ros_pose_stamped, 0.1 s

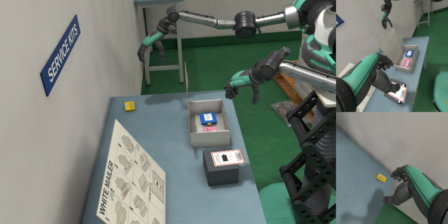R 714 -230 1096, 1 1 -100, 99 13 1, 65, tips 15 7 125, 21 87 125, 4 87 125, -13 88 121, -28 89 109. L 379 222 1151, -6 -19 -98, -71 70 -9, 61, tips 15 -9 125, 21 -85 126, 4 -85 125, -13 -85 122, -28 -87 109. Base. Camera 592 1315 1830, 4 -83 -55, -100 0 -7
right_pose: {position: {x: 0.7135, y: -0.2297, z: 1.0959}, orientation: {x: -0.659, y: -0.753, z: -0.007, w: 0.000}}
right_gripper: {position: 0.0655}
right_thumb: {thumb_x: 0.0150, thumb_y: 0.0068, thumb_z: 0.1247}
right_index: {index_x: 0.0208, index_y: 0.0870, index_z: 0.1255}
right_middle: {middle_x: 0.0044, middle_y: 0.0875, middle_z: 0.1252}
right_ring: {ring_x: -0.0126, ring_y: 0.0876, ring_z: 0.1214}
right_little: {little_x: -0.0279, little_y: 0.0894, little_z: 0.1092}
left_pose: {position: {x: 0.3791, y: 0.2217, z: 1.1508}, orientation: {x: 0.383, y: -0.918, z: 0.076, w: 0.066}}
left_gripper: {position: 0.0606}
left_thumb: {thumb_x: 0.0146, thumb_y: -0.0090, thumb_z: 0.1246}
left_index: {index_x: 0.0210, index_y: -0.0845, index_z: 0.1255}
left_middle: {middle_x: 0.0039, middle_y: -0.0847, middle_z: 0.1252}
left_ring: {ring_x: -0.0129, ring_y: -0.0849, ring_z: 0.1220}
left_little: {little_x: -0.0277, little_y: -0.0872, little_z: 0.1091}
base: {forward: 0.0000, left: 0.0000, turn_left: 0.000}

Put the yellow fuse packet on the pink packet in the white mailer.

right_pose: {position: {x: 0.7168, y: -0.2298, z: 1.0933}, orientation: {x: -0.659, y: -0.753, z: -0.005, w: 0.002}}
right_gripper: {position: 0.0654}
right_thumb: {thumb_x: 0.0151, thumb_y: 0.0065, thumb_z: 0.1247}
right_index: {index_x: 0.0208, index_y: 0.0872, index_z: 0.1255}
right_middle: {middle_x: 0.0044, middle_y: 0.0876, middle_z: 0.1252}
right_ring: {ring_x: -0.0126, ring_y: 0.0878, ring_z: 0.1214}
right_little: {little_x: -0.0278, little_y: 0.0895, little_z: 0.1094}
left_pose: {position: {x: 0.3827, y: 0.2217, z: 1.1495}, orientation: {x: 0.383, y: -0.918, z: 0.076, w: 0.067}}
left_gripper: {position: 0.0605}
left_thumb: {thumb_x: 0.0146, thumb_y: -0.0093, thumb_z: 0.1246}
left_index: {index_x: 0.0211, index_y: -0.0843, index_z: 0.1255}
left_middle: {middle_x: 0.0044, middle_y: -0.0850, middle_z: 0.1251}
left_ring: {ring_x: -0.0129, ring_y: -0.0850, ring_z: 0.1220}
base: {forward: 0.0214, left: 0.0000, turn_left: 0.000}
